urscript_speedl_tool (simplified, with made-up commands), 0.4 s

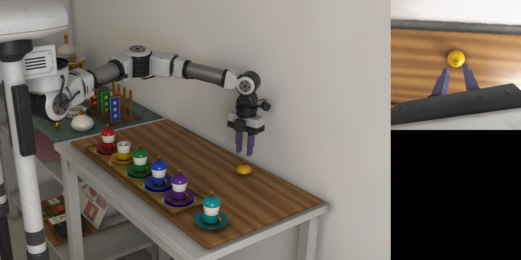R 164 703 1605, -1 100 0, 78 1 -62, 30. Base. Camera 1555, 0 37 93, 100 -1 0

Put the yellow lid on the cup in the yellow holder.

speedl(in_tool([0.005, 0.002, 0.021, 0.00, 0.00, 0.00]), a=5)
rq_move(186)
set_base([0.000, 0.000, 0.000])
